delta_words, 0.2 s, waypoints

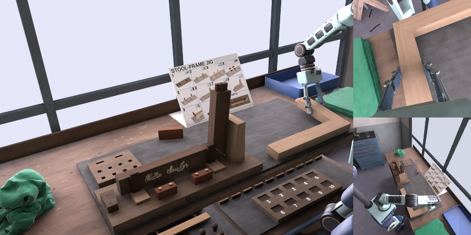R 611 668 1404, 14 91 -38, -92 -2 -39, 61. Base. Camera 731, -3 43 90, 100 7 0

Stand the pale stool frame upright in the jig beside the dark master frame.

R right 8 up 35 near 16 tipaway 9 tipleft 6 close 13 B500500500
